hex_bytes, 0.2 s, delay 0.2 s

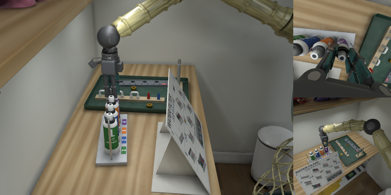R -144 586 1133, 0 100 0, 15 0 99, 32. Base. Camera 1557, 0 48 88, 100 0 0

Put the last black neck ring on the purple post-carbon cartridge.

7F87F880D809804801974800800800
